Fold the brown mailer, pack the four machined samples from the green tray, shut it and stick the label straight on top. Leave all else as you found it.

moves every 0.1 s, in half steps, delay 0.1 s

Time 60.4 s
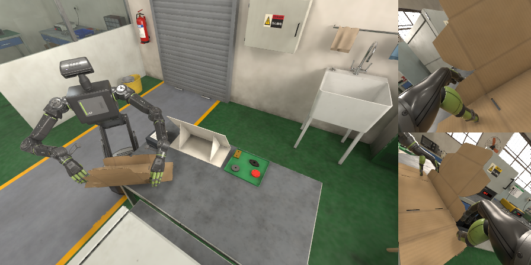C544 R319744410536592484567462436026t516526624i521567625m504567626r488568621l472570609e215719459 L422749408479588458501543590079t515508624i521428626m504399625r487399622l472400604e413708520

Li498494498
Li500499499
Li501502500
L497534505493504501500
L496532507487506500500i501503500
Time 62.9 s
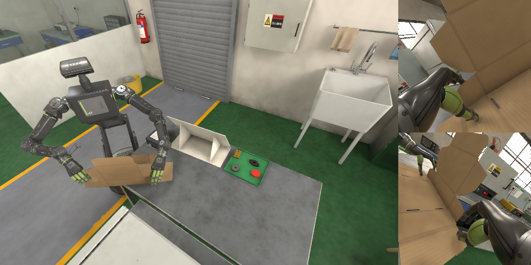C544 R319744410536592484567462436026t516526624i521567625m504567626r488568621l472570609e215719459 L422748410476584451505551586072t516507624i522440626m504399625r487399622l472400604e413712523

R498514481511504501500t499492500i500508500m500508500r500508500l500508500
R497528462520508501500
R514530449516504499500t500494500
R537524449506498501500
R551514474
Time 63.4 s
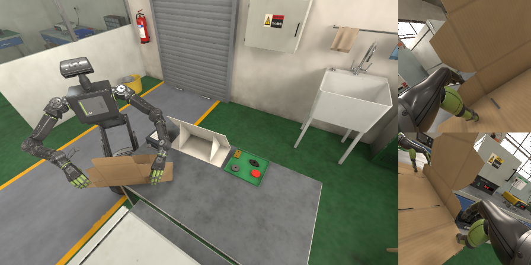C544 R320748404536593492564469430041t515519624i521574626m504575626r487575621l472577609e219719457 L422748410476584451505551586072t516507624i522440626m504399625r487399622l472400604e413712523

R554506509500502500500
R535502542500508500500
R513498563500512500500
R513494567498518499500
R528492564498522499500
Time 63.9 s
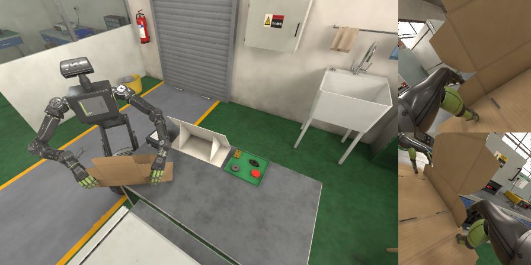C544 R329750410535593490561469427042t515519624i521576626m504575626r488576621l472578609e227725458 L422748410476584451505551586072t516507624i522441625m504399625r487399622l472400604e413712523

R546492555498522499500
R558496545496522498500e563530509
R565500531494516495500
R571500515492510494500i501499500
R572502496491504496500
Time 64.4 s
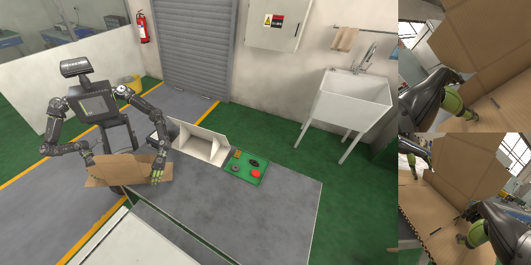C544 R341748422535592481546465419042t515519624i521575625m504575626r488576621l472578609e239732460 L422748410476584451505551586072t516507625i522441625m504399625r487399622l472400604e413712523

R568504481491502496500
R556504465493500496500
R541502463i500501500
R522500473498500499500
Rm500501500
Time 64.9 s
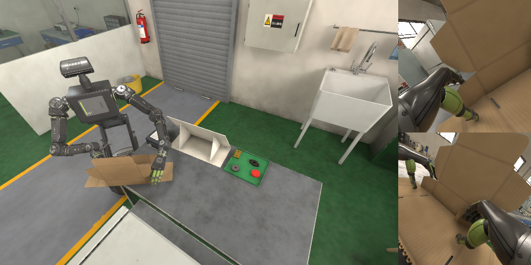C544 R356749416538589474543458420041t515519624i522574625m504574625r488575621l472578609e254733461 L422748410476584451505551586072t516507625i522440625m504399625r487399622l472400604e413712523

hold
R497500501
R477488524502498501500e473500495
R452474547501496503500e450498493
R437454549495492502500
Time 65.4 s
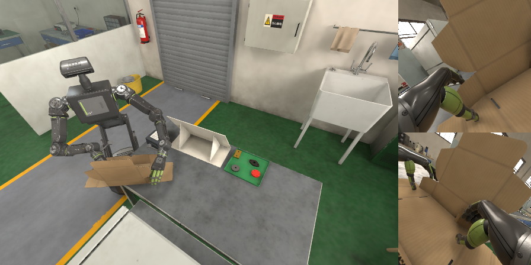C544 R354747419538589474544458421041t515519624i521575625m504575625r488576621l472578609e249733460 L422748410476584451505551586072t517507625i522440626m504399625r487399622l472400604e413712523

R437440536487486500500
R437440527483480498500
R440452526481474497500
R442474522480466495500
R447494520482458491500
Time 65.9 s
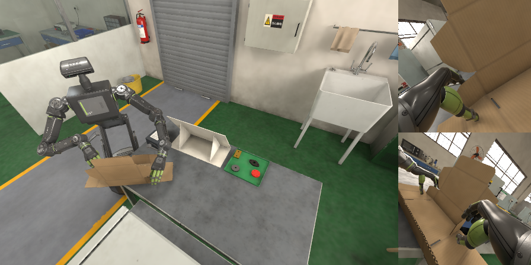C544 R339733428543585469554448433042t515519624i521575625m504575625r488576621l472578609e233729459 L422748410476584451505551586072t516507625i522440626m504399625r487399622l472400604e413712523

R448504519483454489500
R453506519483456489500
R470504510490472493500
hold
hold
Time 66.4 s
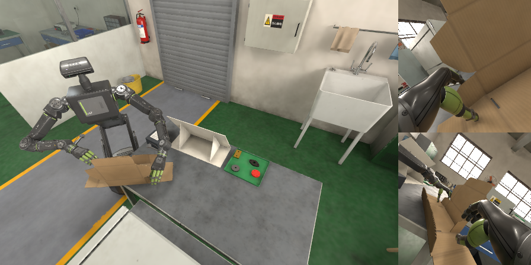C544 R327733433559576475567436463042t515519624i521575625m504575625r488576621l472578609e208721464 L422748410476584451505551586072t516506625i522440625m504399625r487399622l472400604e413712523

hold
hold
hold
R499518538494488495500
R498536575488476487500
R506544581488474487500
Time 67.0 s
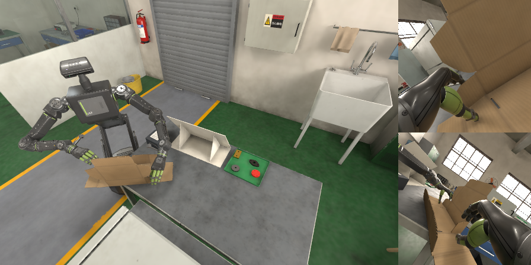C544 R327734436562575476568434467042t515519624i521575625m504575625r488576621l472578609e207722465 L422748410476584451505551586072t516507624i522440625m504399625r487399622l472400604e413712523

R522540563490478488500
R540532527495486493500
R548518489
R538500456
R523490437
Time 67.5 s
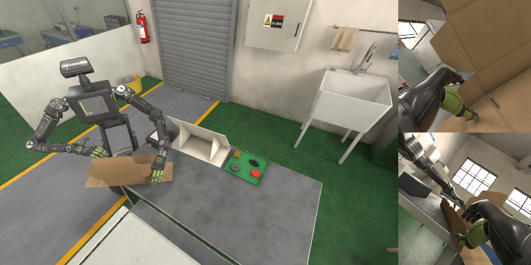C544 R334742449571568482566426483042t515519624i521575625m504575625r488576621l472578609e210730470 L422748410476584451505551586071t516506625i522440625m504399625r487399622l472400604e413712523

R524486434
R538486438
R555486454
R568486472t499501500
R572490494
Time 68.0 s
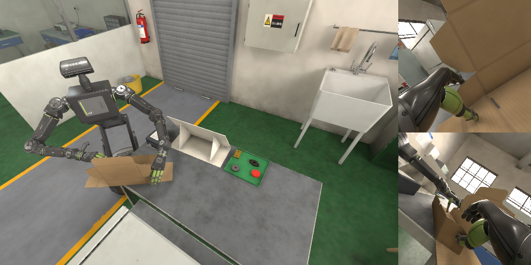C544 R343739433571568482566427483043t515517624i521575625m504575625r488576621l472578609e219723459 L422748410476584451505551586072t516507625i522440625m504399625r487399622l472400604e413712523

R571494511
R565498526t500502500
R557506538e553532511
R545514545t501502500
R530516542t502502500
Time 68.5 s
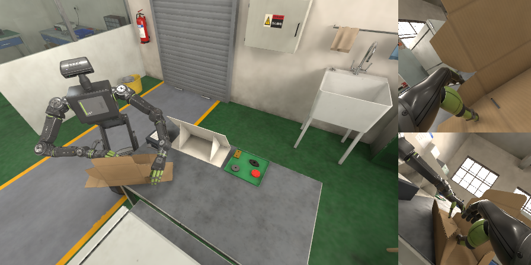C544 R360738437571568482566427483042t514518624i521575625m504575625r488576621l472578609e236727457 L422748410476584451505551586072t516507625i522440625m504399625r487399622l472400604e413712523

R516512526
hold
hold
R500498491
R488490462
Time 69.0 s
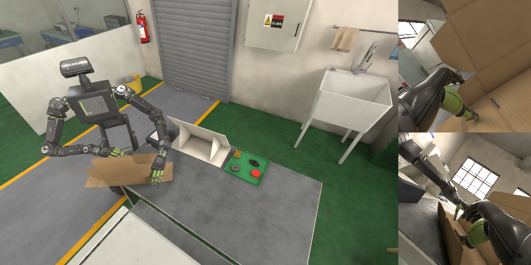C544 R364740444571568482566427483041t515520624i521575625m504575625r488576621l472578609e239733461 L422748410476584451505551586072t516507625i522440625m504399625r487399622l472400604e413712523

R469482433t501500501
R445488432499494497500t501499501
R425500449500488496500t500499500
R411512464498486495500
R413516472498486495500
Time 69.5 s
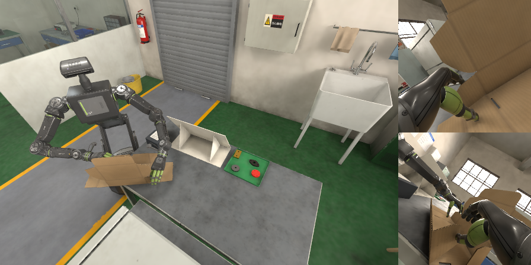C544 R350738430574566485565425487041t516519625i521575625m504575625r488576621l472578609e224718455 L422748410476584451505551586072t516506625i522440625m504399625r487399622l472400604e413712523

R447512485500490496500
R485504495
hold
hold
hold
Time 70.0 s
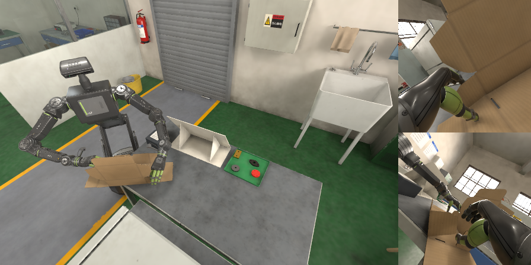C544 R341739428576564489563423491041t515519624i521575625m504575625r488576621l472578609e219715455 L422748410476584451505551586072t516507625i522440625m504399625r487399622l472400604e413712523

hold
R458508490500498496500t500488500i500512500m500511500r500511500l500511500
R411514485499496488500t500485500i500514500m500514500r500514500l500514499
R389516480498494486500
R391516481498494486500
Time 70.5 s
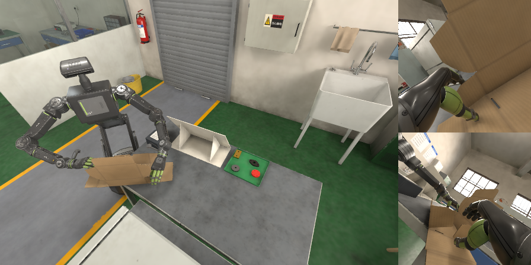C544 R328741427580560490559420493064t515507625i522587626m504587625r487587622l472590609e212714458 L422748410476584451505551586072t516507625i522440625m504399625r487399622l472400604e413712523

R394518480500494487500
R397524482500494487500
R407542485498494481500
R419562488498496477500
R432580493499498475500
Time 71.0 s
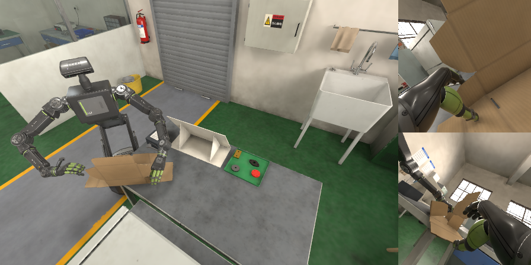C544 R299750423589545493544410497070t515504624i521589625m504589625r488590621l472592608e199716468 L422748410476584451505551586072t516507625i522440625m504399625r487399622l472400604e413712523

R445580494498500477500
R470554498501500485500
R494522499501500494500
hold
hold
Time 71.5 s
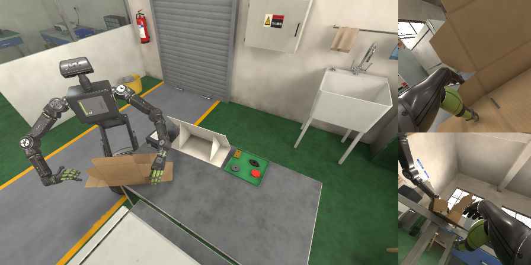C544 R291760423594533493533406498070t515504624i521589625m504589625r488590621l472592608e203724470 L422748410476584451505551586072t516507625i522440625m504399625r487399622l472400604e413712523

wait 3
R504500497
hold
hold
R513538497501500498500
R523574498500500496500
R541574503500500496500
R553550502
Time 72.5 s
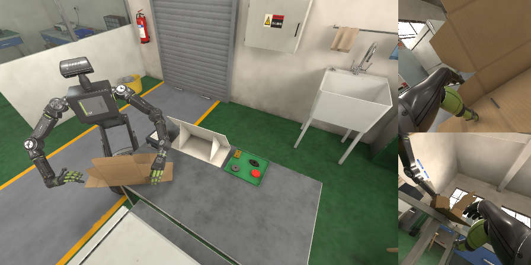C544 R293768423595532493532405498070t515504624i521589625m504589625r488590621l472592608e209729469 L422748410476584451505551586072t516507625i522440625m504399625r487399622l472400604e413712523

R562518502
R560490501
R542458501e486480488
R522436500500500504500
R520426501501500507500
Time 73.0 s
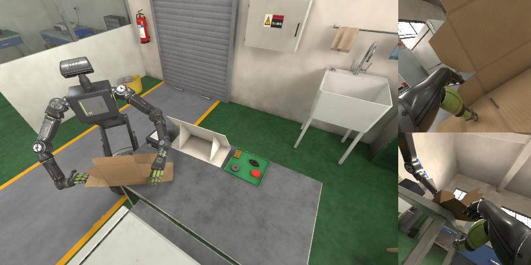C544 R306768423595531492531405498070t515504624i521589625m504589625r488590621l472592608e215731467 L422748409476584451505551586071t514506624i522440625m504399625r487399622l472400604e413712523

R524426501501500507500
R530430502501500507500m500501500
R538434504
R543436504500498504500
R546440503499498506500
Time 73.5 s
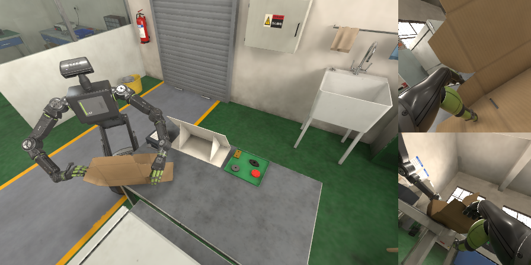C544 R313750424593535492535406497071t515504624i521589625m504590625r488590621l472592608e209723465 L422748410476584451505551586071t514506625i522440625m504399625r487399622l472400604e413712523

R553448502500500504500
R562456502m501500501
R568464503i499501500
R570468504i499502500m500499500
R572478505501500503500
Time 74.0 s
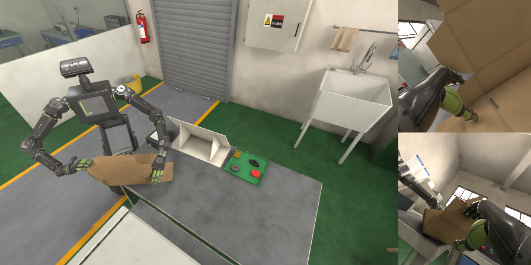C544 R328737425593537493537407497071t515504624i521588625m505590626r488590621l472592608e215722461 L422748410476584451505551586071t514506625i522440625m504399625r487399622l472400604e413712523

R572488503502500505500
R570496508504502506500
R561498513511502505500
R538500519529506505500i501501500
R516502522544510506500
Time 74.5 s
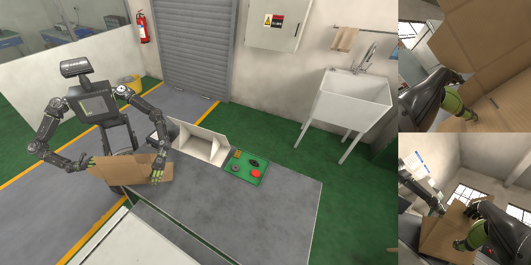C544 R345735427591541494540409493071t515504624i520590625m504589625r488590621l472592608e225724458 L422748410476584451505551586071t514506625i522440625m504399625r487399622l472400604e413712523

R503504526552512508500
R501504530553512506500i501500500
R500506536542510505500i501499500
R500506545529508505500
R500504554515506505500i500499500
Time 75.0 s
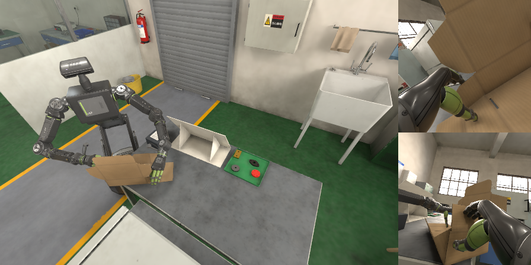C544 R346736435589546504542422453071t515504624i521590625m504590625r488590621l472592608e222735466 L422748410476584451505551586071t514506625i522440625m504399625r487399622l472400604e413712523

R503506560504506504500
R508506551501514498500
R512506539502524492500
R517508520505536485500
R520510501506544483500
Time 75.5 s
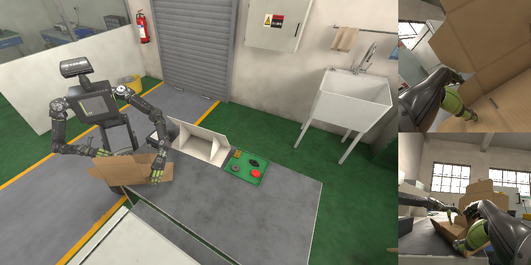C544 R347736449589545497535426443071t515504624i521590625m504590625r488590621l472592608e229755491 L422748410476584451505551586071t514506625i522440625m504399625r487399622l472400604e413712523

R522512479505542494500
R522510462505532507500
R521506446506520519500e568496507
R521504441507514526500i499499500e546492458
R521504454507514539500t499501500e539490446
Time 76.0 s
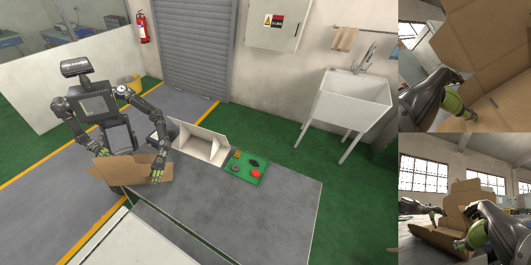C544 R352737442584546471515429432072t516503624i522590625m504589625r488590621l472592608e255763514 L422748410476584451505552585070t514505625i522440626m504399625r487399622l472400604e413712523

R521504477509514549500e540486446
R521504490509514554500t498502500e541480440
R519508494508516555500e541474427
R519510494508514555500e542464416
R519512494508512555500t498502500e547454412
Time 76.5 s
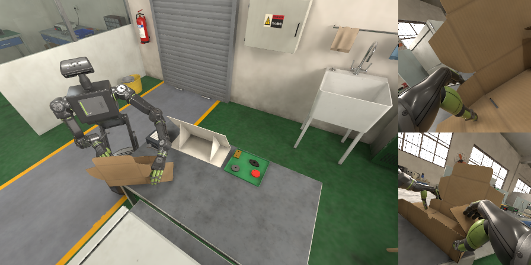C544 R355738438551578465534444424071t515503624i521589625m504590625r488590621l472592608e266757497 L422748410476584451505552585070t514505625i522440626m504399625r487399622l472400604e413712523

R519512494508512555500e549444412
R518514496507512557500t499502500e551436416
R516516495507510557500t499502500m500500501e551428425
R511516496507504553500e540430435
R498510499505482530500e488456440
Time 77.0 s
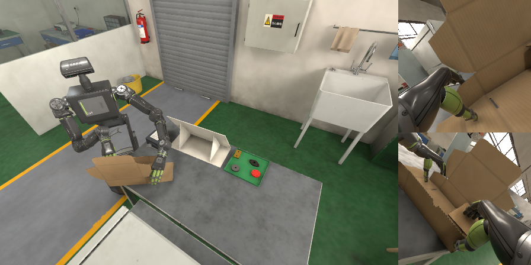C544 R356741437508594466545467417070t514505624i521589625m504590625r488590621l472592608e277744480 L422748410476584451505552586070t514505625i522440626m504399625r487399622l472400604e413712523

R487506504504458504500t500501500e435484443
R480506508506446492500t501499500m500498500e412502458
R479506510507442490500
R483504512507442490500m501496500
R485504508505444489500m501495500
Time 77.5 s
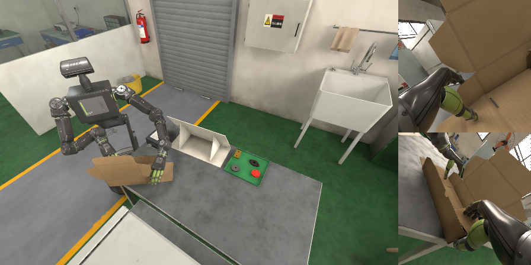C544 R353743439510595472573474437071t515505624i521589625m503592626r488590621l472592608e263738467 L422748410476584451505551586070t515505625i522440625m504399625r487399622l472400604e413712523

R487506491504452488500
R492508476501464489500m500495500
R500508469495496497500
R509506469488530505500
R514506471484546510500
